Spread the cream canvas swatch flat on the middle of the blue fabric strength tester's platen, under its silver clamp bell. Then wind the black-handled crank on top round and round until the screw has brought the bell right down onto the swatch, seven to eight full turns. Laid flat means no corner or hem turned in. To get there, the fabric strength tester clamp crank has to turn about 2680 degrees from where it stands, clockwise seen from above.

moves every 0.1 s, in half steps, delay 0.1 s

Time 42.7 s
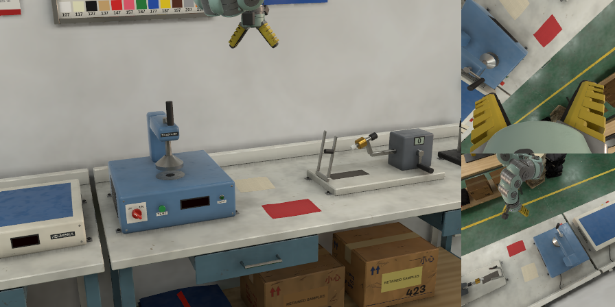C517 R515537647502600502595499469087e483490620

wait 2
R502500500500500498500
R506500499499500494500
R510500497497498490500
R512498497496498486500
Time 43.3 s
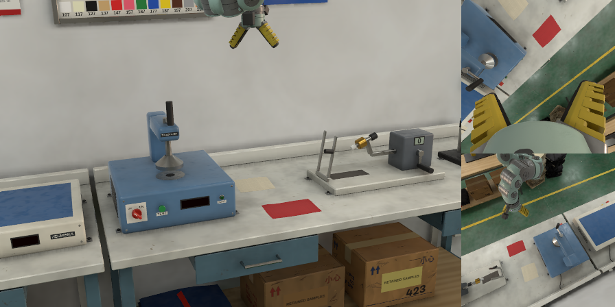C517 R516537647504600502595497469087e483490620

R516498496496498484500
R520496496494498481500
R524494495493498475500
R526492495494498470500
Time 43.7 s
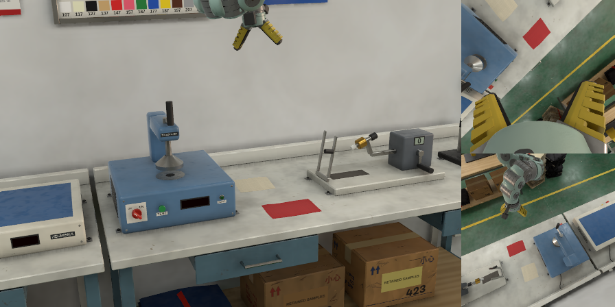C517 R519537646516599498594484471087e482493620

R528490495494496468500e488512487
R530486496494494465500
R530480498493494461500
R531476502495494456500
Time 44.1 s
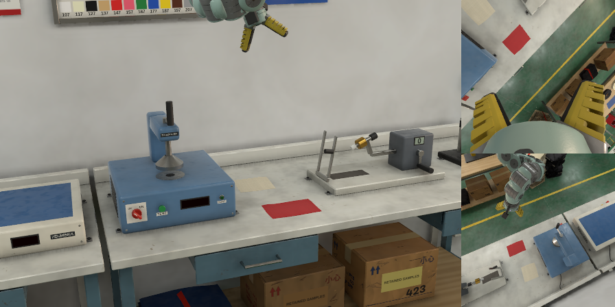C517 R525534645539592494589461475087e480496618

R529470507494492452500e490528487
R527464509496490450500e492530485
R520458514498488448500e492532481
R514454516499486444500e493536479
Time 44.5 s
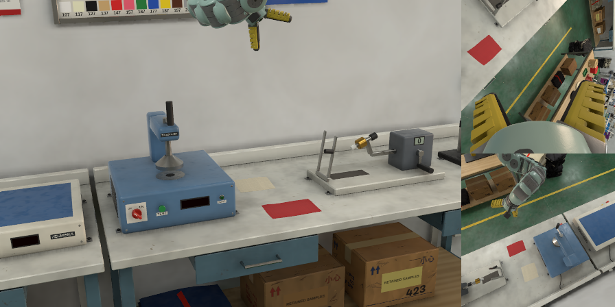C517 R531528646568573494571432483087e478503615

R505450522501482439500e497542478
R495446527502478437500e501546476
R484446532502474435500e503546475
R470448534504472435500e507548473
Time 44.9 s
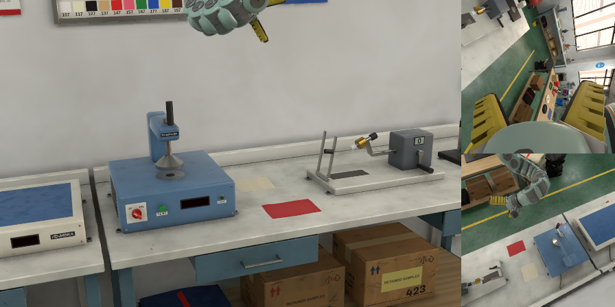C517 R532517651593537506537408490087e477511611

R452452536504468435500e511548472
R436458538504464433500e516550470
R420470536504458433500e520550469
R405484534502454431500e526552467
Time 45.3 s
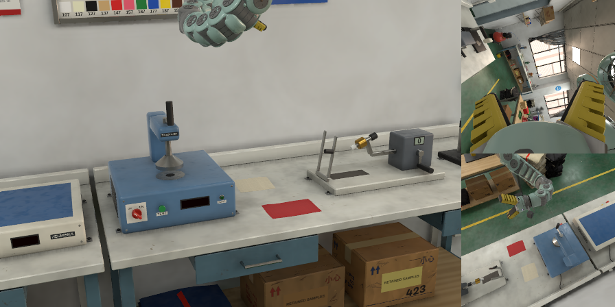C517 R522507659595489529492401491087e479521605

R395502527500450432500e532552466
R384522520498446434500e538550465
R376546511494442434500e544546466
R377570499490440435500e550544468
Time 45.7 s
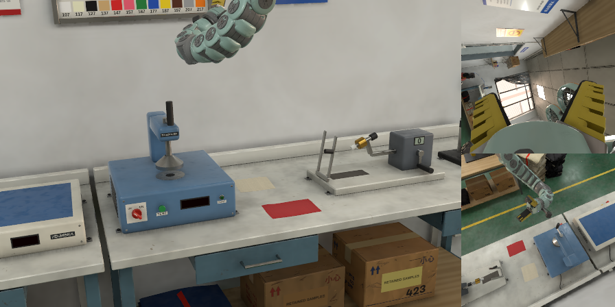C517 R499508665562449560450416480087e485532598

R383596484486440435500e555542469
R394614473484442431500e561540474
R414600474494454420500e566534496
R447560492519474411500e566522528
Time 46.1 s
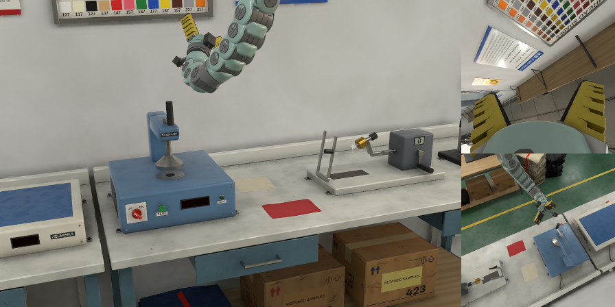C517 R474527662502440580429443459087e497541592

R471528510539490409500e563512553
R486526516547496408500e564502559
R494538515549496409500e564494559
R498548516549494409500e562488561
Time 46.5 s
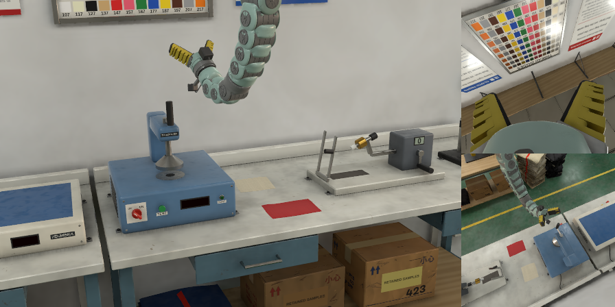C517 R466538662451441565417508445087e510544601

R498554516548488412500e556480560
R508562515546484414500e551476556
R526572519542486416500
R535574522537486421500
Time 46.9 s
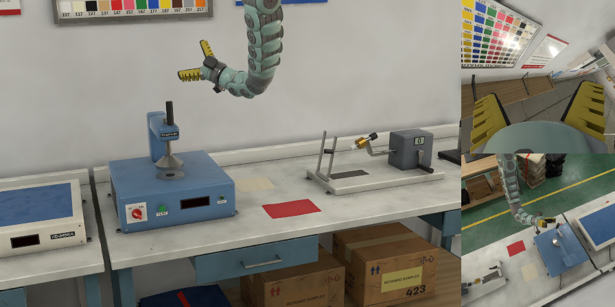C517 R467549665415468541450574454087e522541614

R525562523531482428500
R509548527528480436500
R500538530527482442500
R502532536527484444500
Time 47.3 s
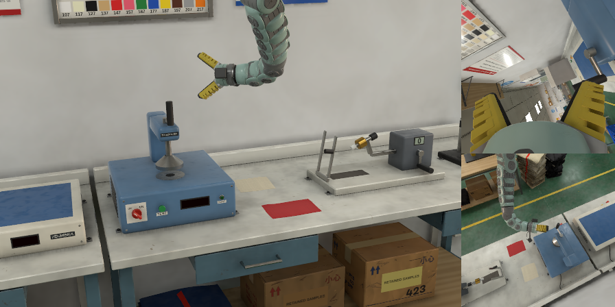C517 R472563670404511525503596473087e528533625

R511528543530486446500
R519518554530490448500
R527512559530494450500e499476528
R536506562530496452500
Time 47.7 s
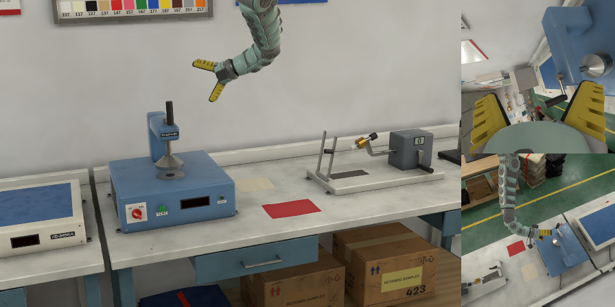C517 R475569680412543521544590496087e523524635

R543494569533498454500e509484521
R543490567531500456500
R547480571533502460500e502482518
R544478563530500462500e496478519
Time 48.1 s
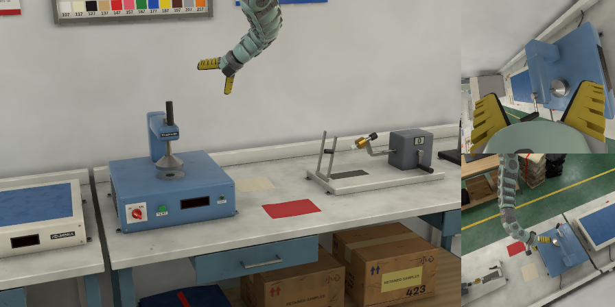C517 R483568694430565531571568517087e524519640

R552474564528502462500e498478520
R560478559526506463500
R573486554522508463500
R574492543516506464500
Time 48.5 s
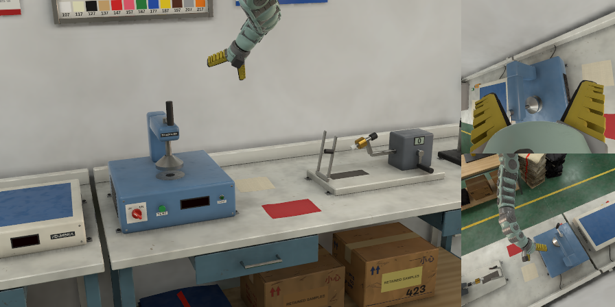C517 R494563707451574546587541528087e523514644

R569492534512506468500
R561492525511506472500
R555494518507506477500
R544494515506504479500
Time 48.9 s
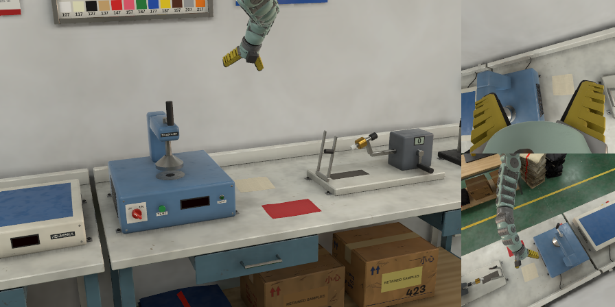C517 R509561715471578556595516527087e523510646

R536492512506502483500
R527492509504502487500
R519494506503502492500
R511496505501502496500
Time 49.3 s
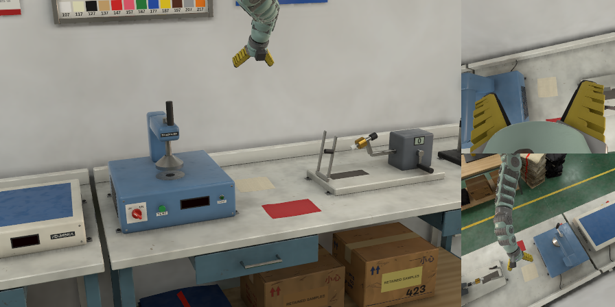C517 R517559718482579559597502526087e523508647

hold
hold
hold
R500502500
R500506500
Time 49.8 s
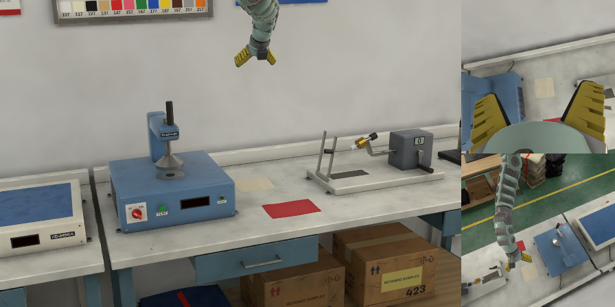C517 R519559718484579560597500525087e523507647

R502514500e502516498
R500524500e502528498
R500534498e502536498
R500538502e500540500
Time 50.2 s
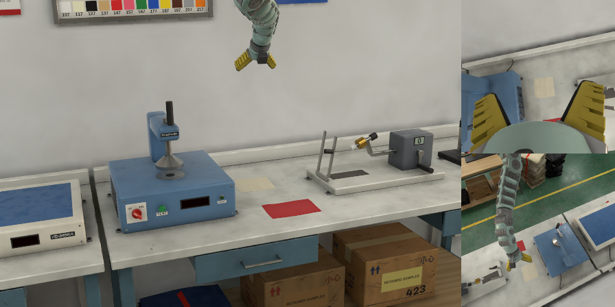C517 R519563718484579559597500525087e523511647

R502548500e500546500
R500554500e498548500
R498552500e496546500
R500548500e498546500
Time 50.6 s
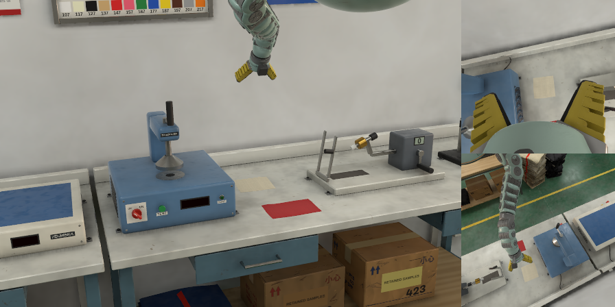C517 R519574718484579560597500525087e523520648

R500544500e500546498
R500546500e500546500
R500546500e500546500
R500546498e500546498
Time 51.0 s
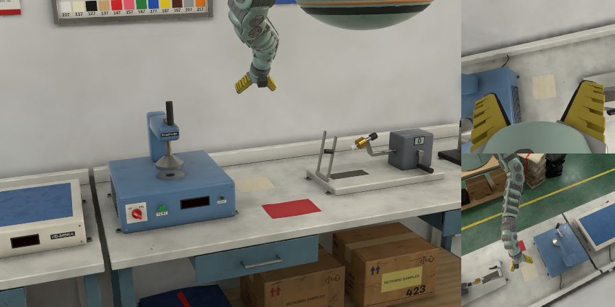C517 R519584718484579560597500525087e522530648

R500544500e500546498
R500544500e500546500
R500544500e500546500
R500546500e500546500
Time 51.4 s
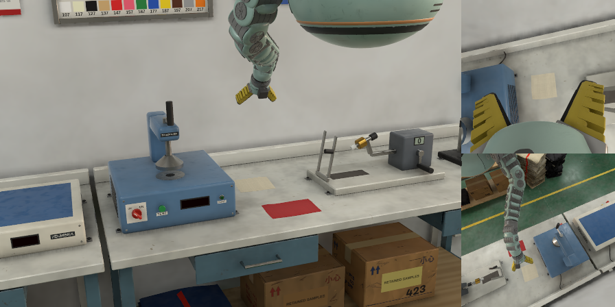C517 R519594718484579560597500525087e523540648

R500548500e498546500
R500546500e500546500
R500544500e500546500
R500544500e500546500
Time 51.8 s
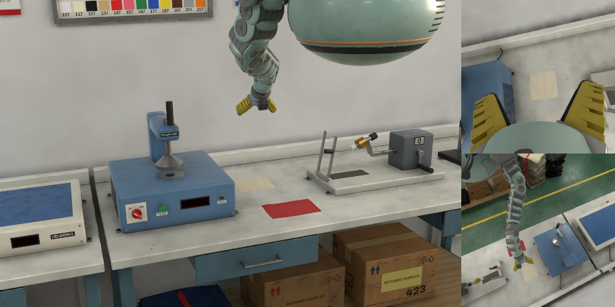C517 R519604718484579560597500525087e522550648

R500546500e500546500
R498546500e500546500
R500542500e500544500
R500542500e500544500
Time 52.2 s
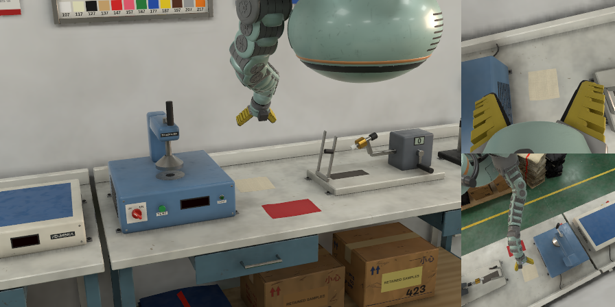C517 R519614718484579560597501525087e523560648

R502544500e500544500
R500540500e502544498
R500532500e504538498
R500522500e502526498
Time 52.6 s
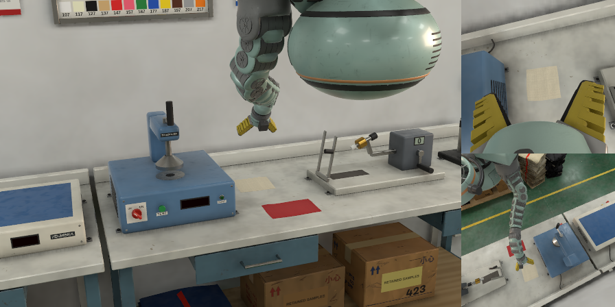C517 R519623718484579559597501525087e523570648

R500512502e500514502
hold
R500500500
hold
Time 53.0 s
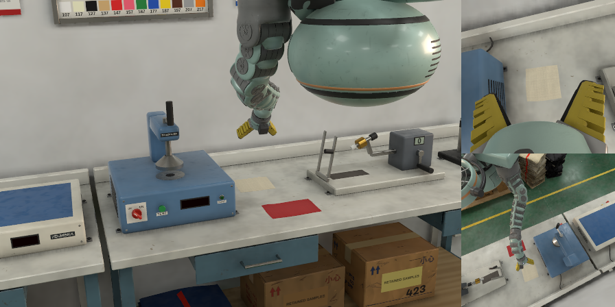C517 R519625718484579560597500525087e523573648

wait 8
R500502500
R500510500e498508500
R500522500e498522500
R500536500e500536500
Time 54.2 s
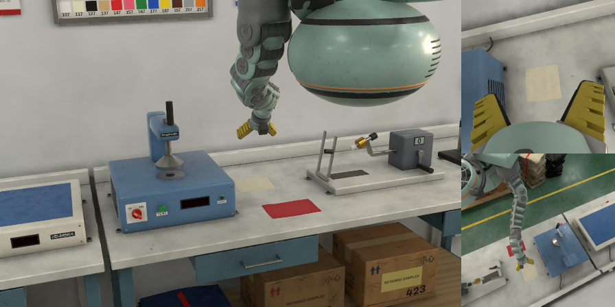C517 R519625718484579560597500525087e523574647

R502546500e500544500
R502554500e498548502
R500556500e496550502
R500548500e498546500
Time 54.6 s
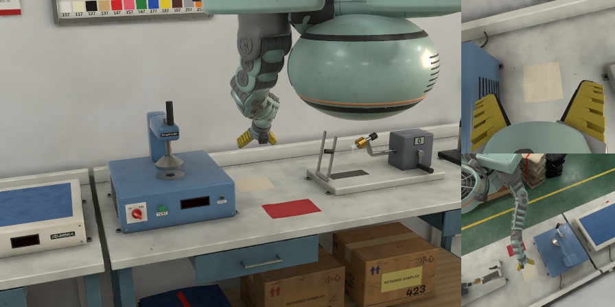C517 R519635718484579560597501525087e523583648

R498546500e500546500
R498544500e500544500
R500542500e500542500
R502544500e500544498
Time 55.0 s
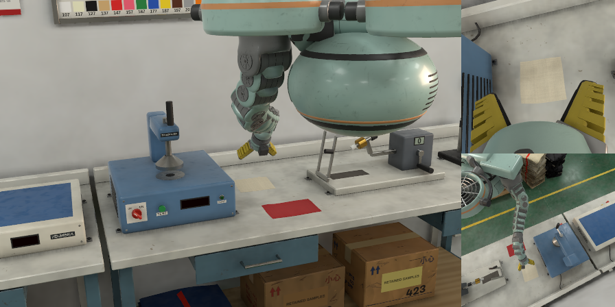C517 R519646718484579560597501525087e522593648

R502546498e500546498
R500544500e500546498
R498544500e500546500
R498542500e500544500
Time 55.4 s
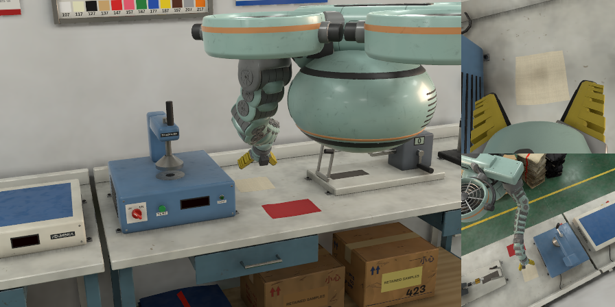C517 R519655718485579560597500525087e523603648

R500534500e502540498
R500522500e504530498
R500510500
hold
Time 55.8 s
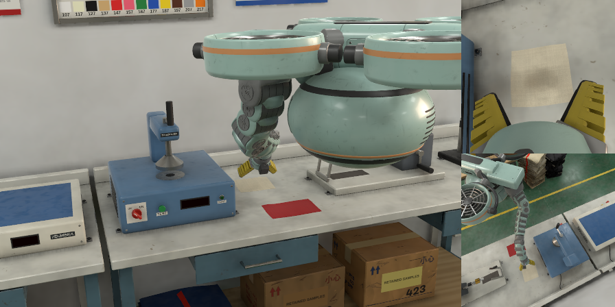C517 R519663718484579559597501525087e523611647

hold
hold
hold
R501516508500500498472
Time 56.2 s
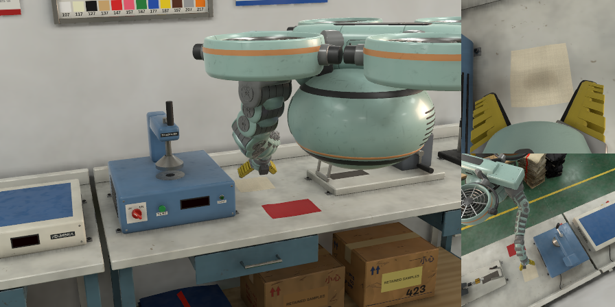C517 R519663718484579560597500525087e523611647

R500530514
R498538514500500500500
R499538512
R501534506
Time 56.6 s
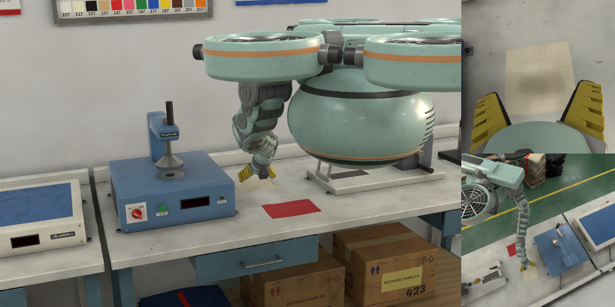C517 R519669721485579560597500524082e520611652

R500524504
hold
R500502500
hold
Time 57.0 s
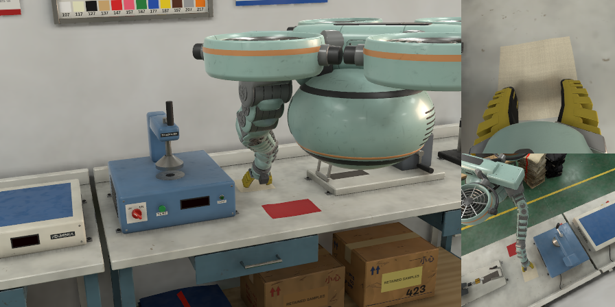C517 R519673721485579560597500524060e520611655

R498502500
hold
R500500500
hold
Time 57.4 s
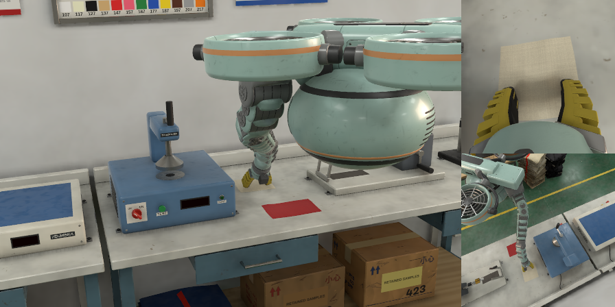C517 R519673721485579560597500524060e520611655

hold
R498504500
R500508500
R502508500
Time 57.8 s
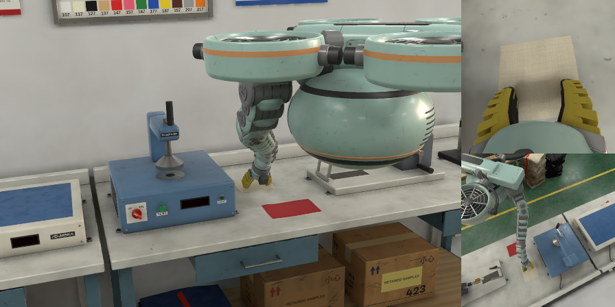C517 R518674721485579559597500524060e520611655

R502508502
R500510502
R500500498
hold
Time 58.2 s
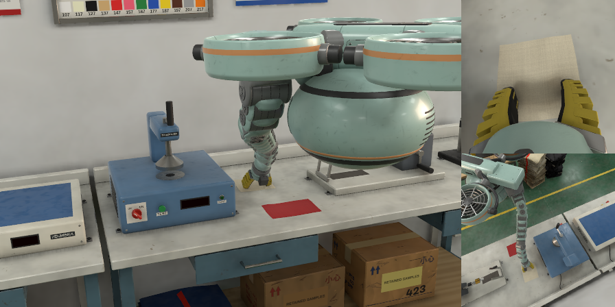C517 R519675722485579560597500524061e521611656

hold
hold
hold
hold
R500502500
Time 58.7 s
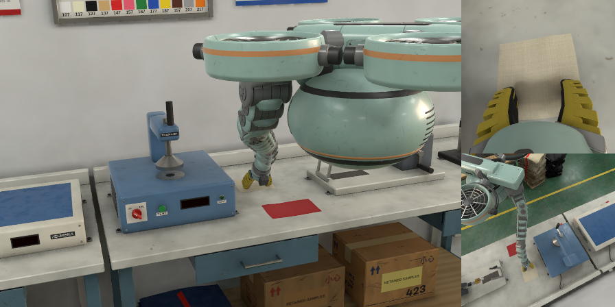C517 R519675721485579559597500524060e520611656

R500504500
hold
R500504498500498498500
hold
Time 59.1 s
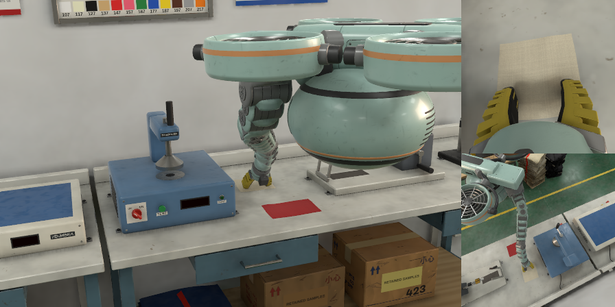C517 R519675722485579560597500524060e521611656

hold
R502504498500500500490
R502506498500500500490
R502504498500502500490
hold
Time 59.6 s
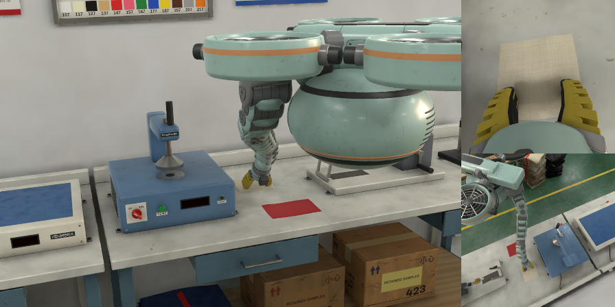C517 R518675722484579560597500525060e521611656

R501506496500500498490
R501506496500500498490
R501506496500500500490
R501506496500500500490
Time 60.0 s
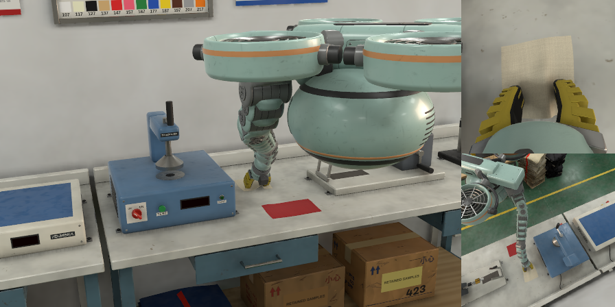C517 R518674722485578560597500524045e521611656

R501506496498500498490
R499506494498500498490
R501504496500500500490
R501504496500500500490
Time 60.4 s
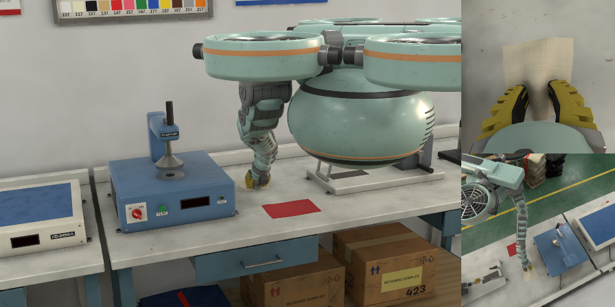C517 R518674722485579560597500524030e520611656

R502504498500500500490
R500504498500500498490
R502504498500500498491
R500504496498500500493
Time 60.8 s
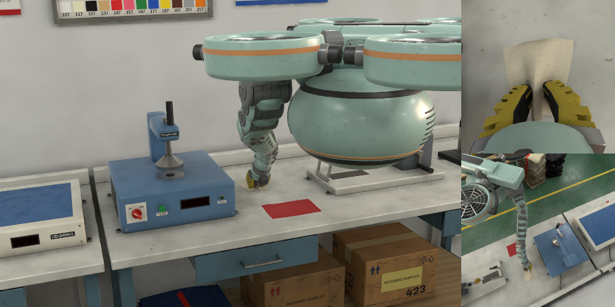C517 R519674722485578560597500524016e520612655

R504506498498500500494
R502504498
hold
hold
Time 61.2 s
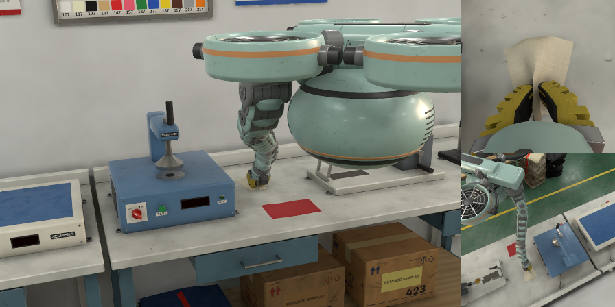C517 R519674722485579560597500525004e521611656

hold
hold
R500502496
R500492496e500490498
R502476498e500474500
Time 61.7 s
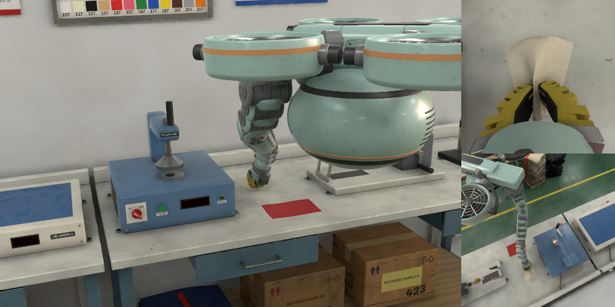C517 R519674722485579560597500525004e520611655

R502458502e500464498
R500450502e497462494
R500458500e498464496
R498468500e500468498
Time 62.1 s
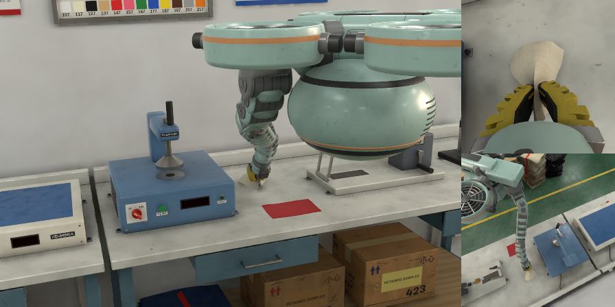C517 R519666721485579560597500525004e520605655

R500470500e500466500
R500468500e500466500
R500466500e500466498
R500470500e502468500
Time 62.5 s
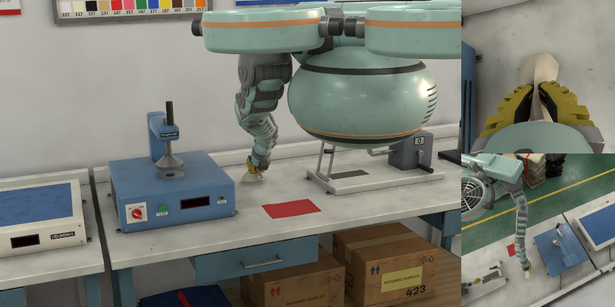C517 R519659722485579560597500525004e520597655

R500468500e500466500
R500466500e500466498
R498464498e500466498
R502462500e502460500
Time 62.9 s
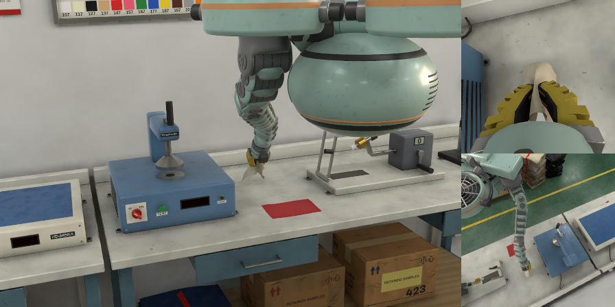C517 R519652722485579560597500525004e520590655

R500462500e500460500
R500464500e500462500
R498474498e500464504
R500486500e502476504
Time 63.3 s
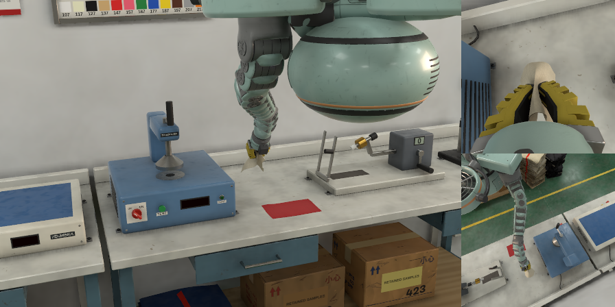C517 R519644721485579560597500525004e520582655

Re502492502
hold
hold
hold
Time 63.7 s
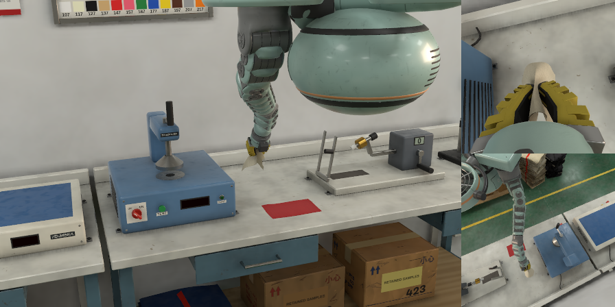C517 R519642721485579559597500525004e521579655

hold
hold
hold
hold
